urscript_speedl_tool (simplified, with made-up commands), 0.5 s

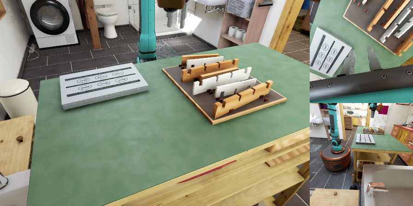R 65 172 614, -1 100 0, 95 1 -32, 28. Base. Camera 1253, 0 62 79, 100 0 0

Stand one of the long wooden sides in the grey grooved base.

speedl(in_tool([-0.027, 0.216, 0.089, 0.01, 0.00, 0.68]), a=5)
rq_move(192)
set_base([0.000, 0.000, 0.000])
